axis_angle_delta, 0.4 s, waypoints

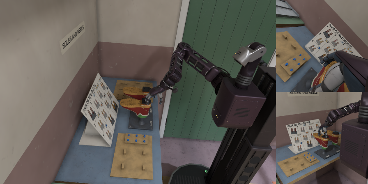R 449 -95 998, 0 0 -100, 99 14 0, 65, tips 13 1 105, 19 79 105, 5 78 106, -8 33 56, -18 33 50. Base. Camera 533 808 1676, 1 -83 -56, -100 -6 6

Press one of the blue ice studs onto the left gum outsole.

position: 0.0 0.0 0.0; gripper: 6.0; thumb: 0.0 -1.1 -0.2; index: -0.7 1.1 -0.2; middle: -0.1 -4.2 -4.0; ring: 0.0 0.0 0.0; little: 0.0 0.0 0.0
base: 0.0 0.0 0.0
